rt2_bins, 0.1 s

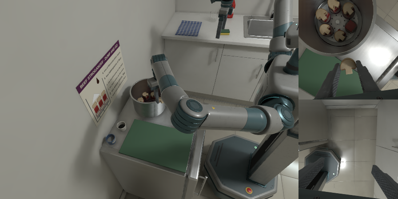R 450 -355 343, 0 0 -100, 0 -100 0, 128. L 611 250 190, -1 0 -100, -59 -81 0, 43. Base. Camera 282 869 939, 38 -57 -73, -88 -48 -9

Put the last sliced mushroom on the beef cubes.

0 128 128 128 128 128 128 0 140 115 128 128 128 119 173 128 128 128
